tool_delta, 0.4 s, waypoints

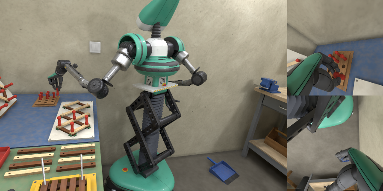R 323 575 1396, 79 28 -54, -18 96 24, 96, tips 15 -12 123, 21 106 124, 4 106 125, -13 107 122, -28 104 102. L -569 440 1226, -2 100 0, 85 1 -53, 12, tips 15 -32 124, 24 -58 125, 6 -60 125, -10 -43 56, -22 -41 51. Base. Camera 557, 3 34 94, 100 -9 0

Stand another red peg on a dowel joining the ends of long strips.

R500500500t500500500i500500500m500500500r500500500 L497586499499499537488t501487496i498506498m500508497r500501500l500500500 B500500500
